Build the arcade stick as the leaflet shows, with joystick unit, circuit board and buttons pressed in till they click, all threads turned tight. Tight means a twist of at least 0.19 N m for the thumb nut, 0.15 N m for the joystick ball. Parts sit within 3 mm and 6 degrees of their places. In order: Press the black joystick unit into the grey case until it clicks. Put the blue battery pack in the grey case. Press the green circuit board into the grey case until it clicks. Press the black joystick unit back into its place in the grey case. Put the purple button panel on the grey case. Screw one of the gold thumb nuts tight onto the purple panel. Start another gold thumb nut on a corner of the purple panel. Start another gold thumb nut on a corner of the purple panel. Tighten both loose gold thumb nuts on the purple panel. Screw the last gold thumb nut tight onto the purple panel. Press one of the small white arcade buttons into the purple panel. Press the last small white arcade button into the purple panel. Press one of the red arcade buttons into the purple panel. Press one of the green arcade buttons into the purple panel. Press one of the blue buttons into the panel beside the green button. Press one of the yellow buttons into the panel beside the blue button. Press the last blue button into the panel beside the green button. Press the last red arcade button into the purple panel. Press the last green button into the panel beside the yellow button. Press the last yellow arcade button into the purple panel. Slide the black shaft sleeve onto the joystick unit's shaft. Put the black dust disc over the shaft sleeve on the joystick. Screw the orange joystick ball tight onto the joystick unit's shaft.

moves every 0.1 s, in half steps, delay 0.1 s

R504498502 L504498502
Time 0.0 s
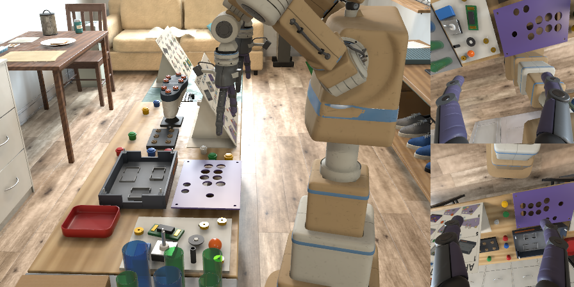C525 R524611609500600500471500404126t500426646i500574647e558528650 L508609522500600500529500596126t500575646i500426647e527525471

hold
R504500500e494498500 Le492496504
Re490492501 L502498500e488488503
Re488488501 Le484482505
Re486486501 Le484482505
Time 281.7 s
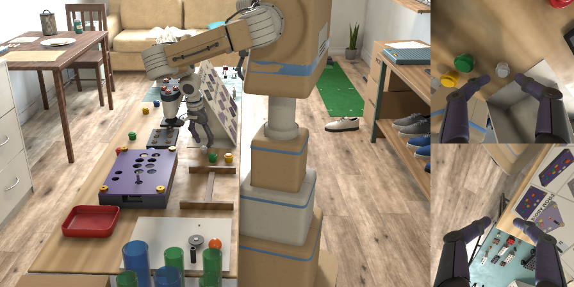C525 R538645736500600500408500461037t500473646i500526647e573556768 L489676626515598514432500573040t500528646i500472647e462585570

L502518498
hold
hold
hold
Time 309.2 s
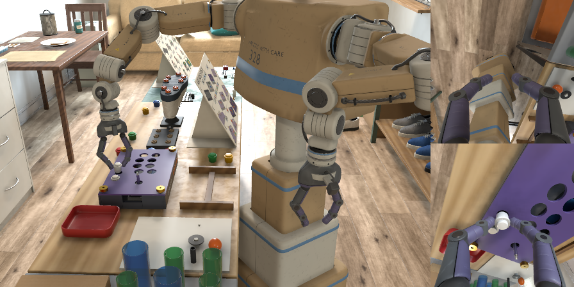C525 R421665569506599485589502545023t500480646i500519647e446565616 L555645460500600500401500483032t500524646i500476647e597557435

R502510504
hold
R502500502
hold
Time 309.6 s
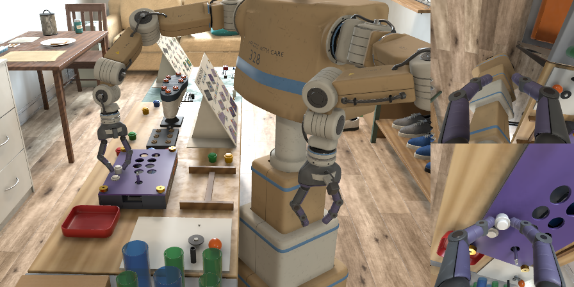C525 R421667569506599485589502545023t500480646i500519647e446566616 L555645460500600500401500483032t500524646i500476647e597557435

hold
Rt500504499i500493498
Rt500501500i500499500
Rt500498500i500502500
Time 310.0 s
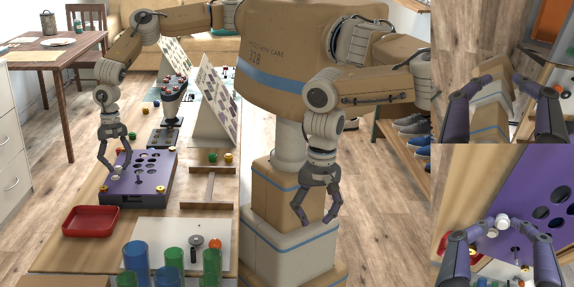C525 R421667569506599485589502545023t500480646i500520647e446566616 L555645460500600500401500483032t500524646i500476647e597557435

Rt500496500i500504500
hold
Ri500503500
hold
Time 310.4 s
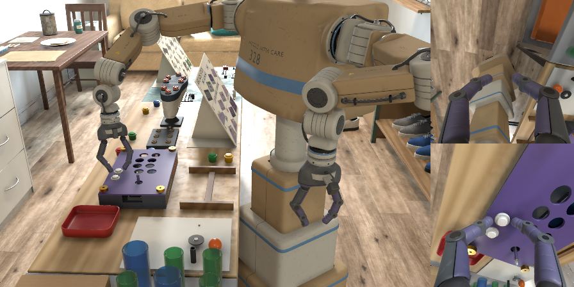C525 R421667569506599485589502545031t500476646i500523647e446566616 L555645460500600500401500483032t500524646i500476647e597557435

Ri500501499
R502488502
R502472502e498478498
R498468498502500506500
R492480492507502514500
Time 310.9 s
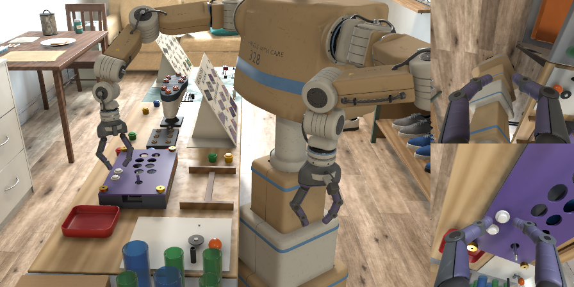C525 R421664569505599485589502545032t500476646i500524646e446564616 L555645460500600500401500483032t500524646i500476647e597557435

R489492487511502523500
R487498485513502525500
R489502489509500519500
R494510496503500510500i500499500
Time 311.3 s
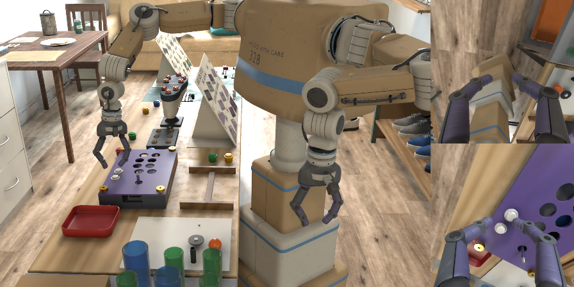C525 R418663566490599493589512545032t500476646i500525646e447562612 L555645460500600500401500483032t500524646i500476647e597557435

R500520502
R502526504
R500520502
R500518502500500502500i500502502
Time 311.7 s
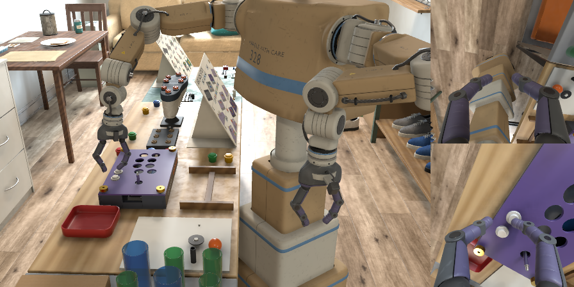C525 R418666566488599494588514545030t500476646i500522644e447564610 L556645460500600500401500483032t500524646i500476647e597557435

R498504502i500503504e500512500
R496482502i500504505e497500512
R500466504502500494500i500504504e498486498
R508454506511500481500
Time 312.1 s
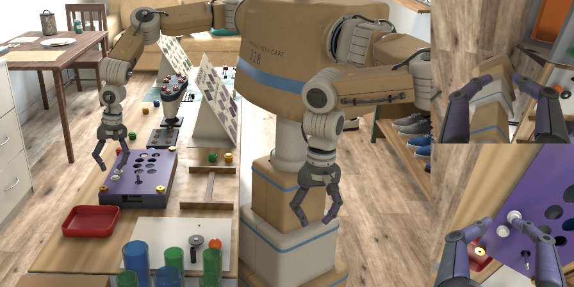C525 R417663566489599495588512545033t500476646i500525648e447563610 L555646460500600500401500483032t500524646i500476647e597557435

R512456505511500477500i500499499
R510474503
hold
hold
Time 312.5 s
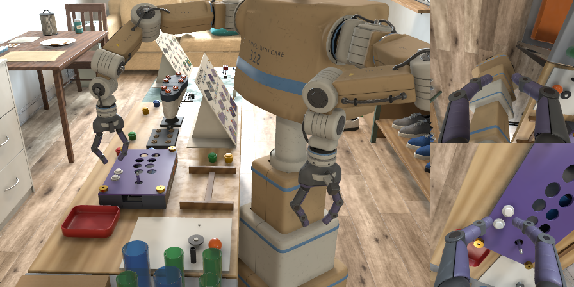C525 R419658566500600500589500546032t500476646i500524647e449561605 L555646460500600500401500483032t500524646i500476647e597557435

hold
hold
R499494520t500494500i500506500
R498490540500502500500t500493500i500507500
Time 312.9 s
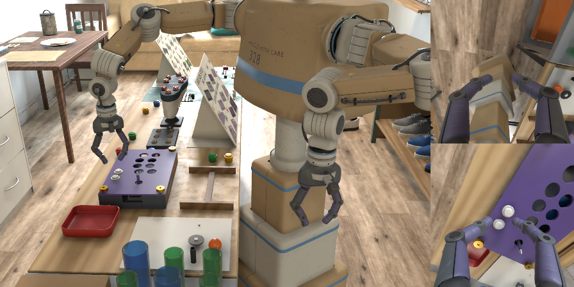C525 R419658566500600500589500546032t500475646i500524647e449561605 L555645460500600500401500483032t500524646i500476647e597557435

R495488558
R492490568500502500500
R491494582500502500500
R491496590500504500500
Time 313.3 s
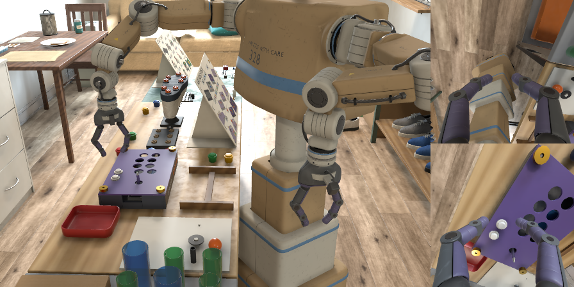C525 R417656581499600500590501544046t500469646i500531647e446558619 L555645460500600500401500483032t500524646i500476647e597557435

R490504600500504498500
R488510601e498512572
R488516597500502500500
R488520597500504500500
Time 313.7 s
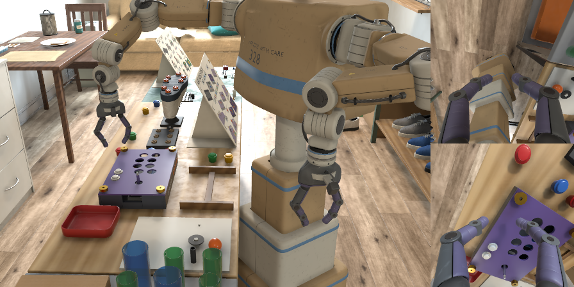C525 R414658599500600500591500542046t500469646i500531647e445558632 L555645460500600500401500483032t500524646i500476647e597557435

R491522590
R491524582500502500500
R494526570502502500500
R495524556e507526522
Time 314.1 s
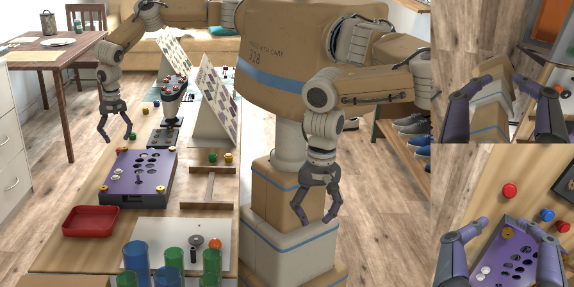C525 R412663616500600500591500541046t500469646i500531647e447561644 L555645461500600500401500483032t500524646i500476647e597557435

R497518544500502500500
R498514534
R499506516500502502500
hold
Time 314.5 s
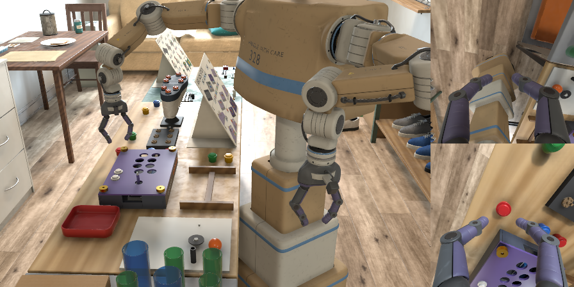C525 R411668625500600500592500539046t500469646i500531647e449565649 L555645461500600500401500483032t500524646i500476647e597557435

R502496500
hold
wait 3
R502496498
hold
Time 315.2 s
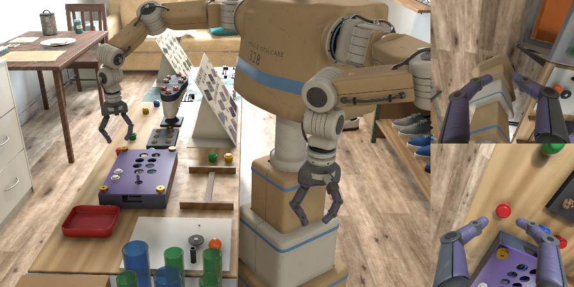C525 R411668625500600500592500539046t500469646i500531647e449565649 L555645461500600500401500483032t500524646i500476647e597557435

hold
hold
R504516502
R504536504
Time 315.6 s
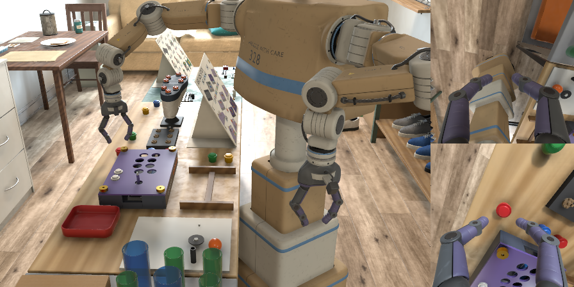C525 R411669625500600500592500539046t500469646i500531647e448566649 L555645461500600500401500483032t500524646i500476647e597557435

R504544506
R504542504
R504530504
R504518502
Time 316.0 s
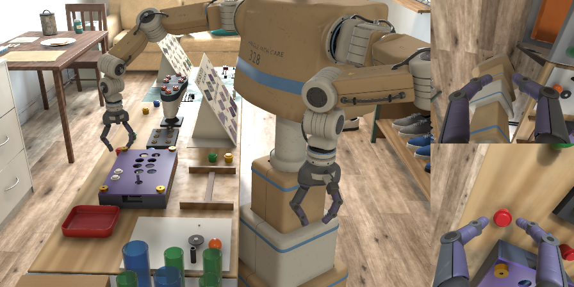C525 R411678626500600500592500539046t500469646i500531647e448572646 L555645461500600500401500483032t500524646i500476647e597557435

hold
hold
hold
Rt500505500i500494500
hold
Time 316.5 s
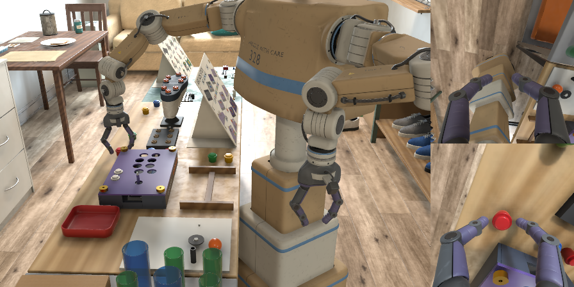C525 R411679626500600500592500539046t500469646i500531647e448572646 L555645461500600500401500483032t500524646i500476647e597557435

Rt500505500i500494500
Rt500505500i500494500
Rt500505500i500494500
Rt500505500i500494500
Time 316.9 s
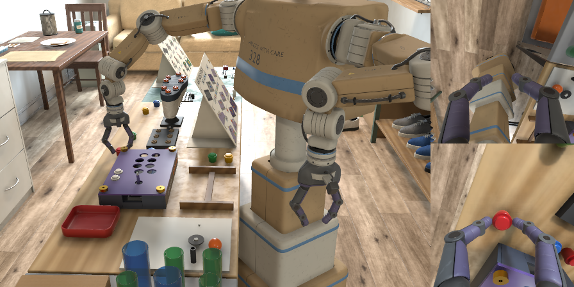C525 R411679626500600500592500539032t500475646i500524647e448572646 L555645461500600500401500483032t500524646i500476647e597557435

Rt500502499i500495498
Rt500505498i500490497
Rt500509497i500486495
hold
Rt500510497
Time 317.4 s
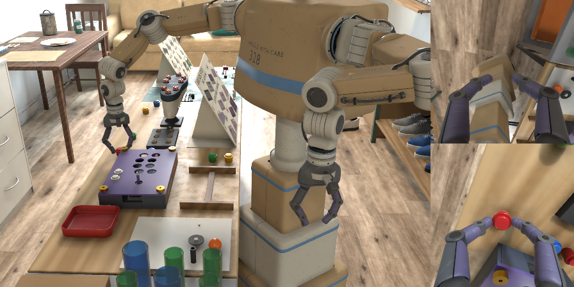C525 R411679626500600500592500539029t500476646i500522647e448572646 L555645461500600500401500483032t500524646i500476647e597557435

R502494500i500487496
R502490500
R502484500
R502470500
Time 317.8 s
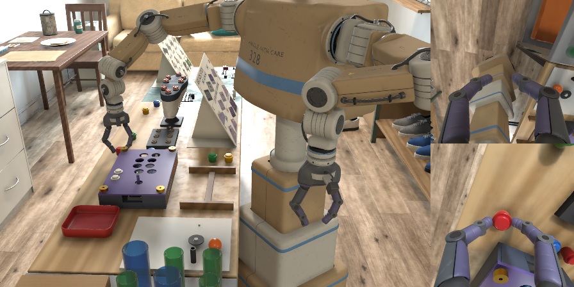C525 R411678626500600500592500539029t500477646i500522647e448572646 L555645461500600500401500483032t500524646i500476647e597557435

R504448498
R509434488
R518428467500498500500
R529430444500498498500
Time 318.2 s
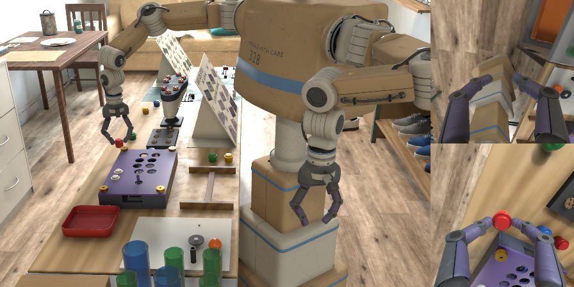C525 R413666623499600500592501539029t500477646i500522647e449564650 L555645461500600500401500483032t500524646i500476647e597557435

R536436426500496498500
R543444416e490468463
R545450408500496498500
R547458407
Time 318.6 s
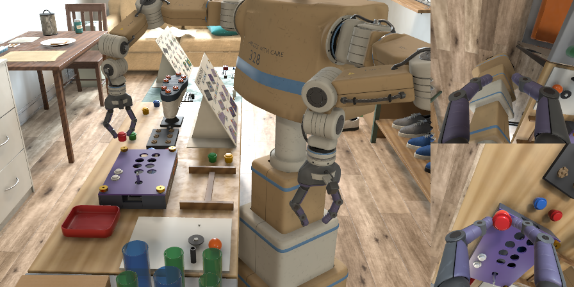C525 R420655608499600500591501541029t500477646i500522647e448559648 L555645460500600500401500483032t500524646i500476647e597557435

R548466405500498498500
R548474403500496500500
R548484403
R547496407
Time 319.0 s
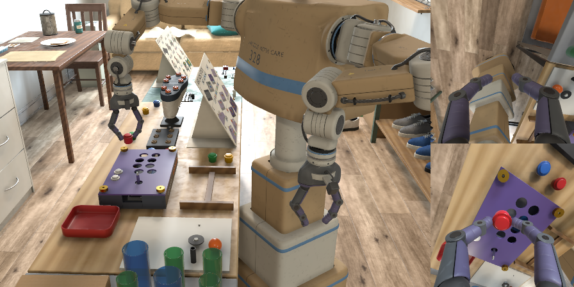C525 R429649588499600500590500543029t500477646i500522647e446556635 L555645460500600500401500483032t500524646i500476647e597557435

R543506412498498498500
R534520430498496498500
R525536453
R513542479
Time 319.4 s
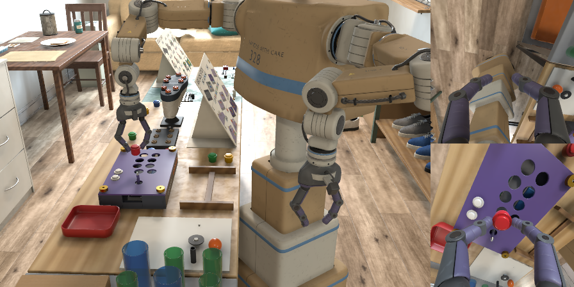C525 R437652571500600500589500545029t500477646i500522647e446558620 L555646460500600500401500483032t500524646i500476647e597557435

R506542494
R502530502
hold
hold
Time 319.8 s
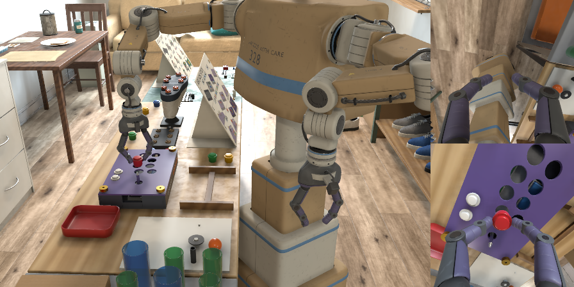C525 R438660569501600500589499545029t500477646i500522647e446564615 L555645460500600500401500483032t500524646i500476647e597557435

hold
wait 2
R500498504
hold
hold
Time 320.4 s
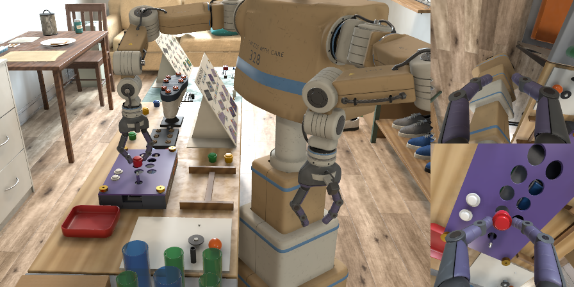C525 R438660569500600500589500545029t500477646i500522647e446564616 L555645460500600500401500483032t500524646i500476647e597557435

hold
R502510502502500502500
R502522502504500504500
R502524502
R502516504
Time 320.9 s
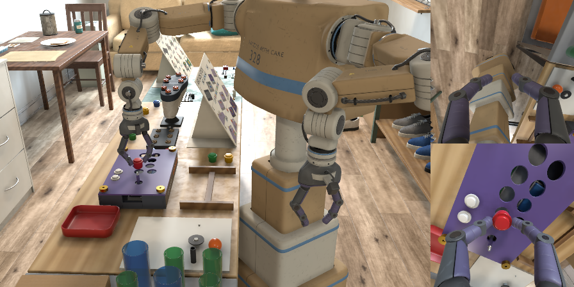C525 R438662569499600501589500545029t500477646i500522647e447565614 L555645460500600500401500483032t500524646i500476647e597557435

R502512504
R502510504e502502494
R502510502
R502510500
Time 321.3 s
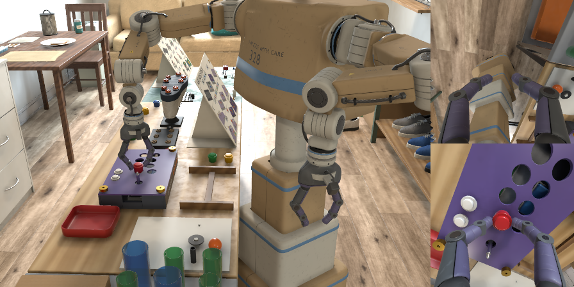C525 R438666569499600502589500545029t500477646i500522647e447567613 L555645460500600500401500483032t500524646i500476647e597557435

hold
hold
hold
Rt500505499i500493498
Rt500499500i500499500
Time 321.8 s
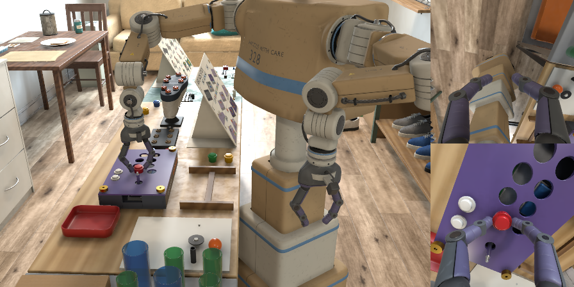C525 R438667569499600502589501545030t500476646i500522647e447568613 L555645460500600500401500483032t500524646i500476647e597557435

Rt500498500i500502500
Rt500496500i500504500
hold
Rt500499500i500503500
hold
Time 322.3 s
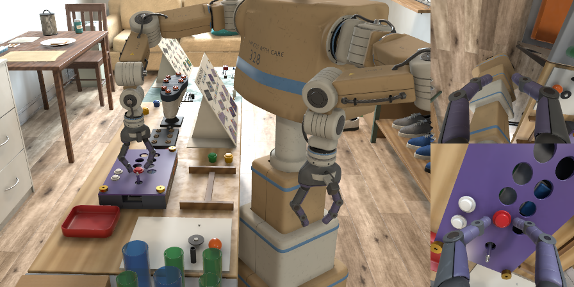C525 R438667569499600501589501545037t500472646i500526647e447568613 L555645460500600500401500483032t500524646i500476647e597557435

hold
R502488504
R502472504
R490468497496500508500
R473480488487500519500
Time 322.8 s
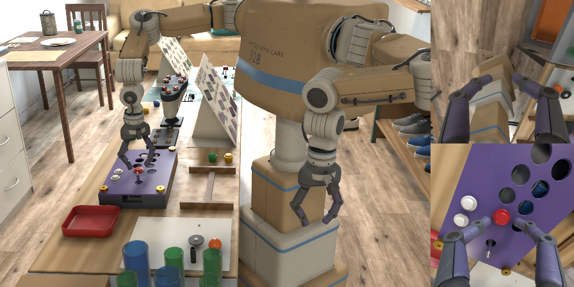C525 R438664569498600501589501545038t500473646i500527647e447566613 L555645460500600500401500483032t500524646i500476647e597557435

R469496488485500519500
R482510495491500512500
R496520502
R502524502
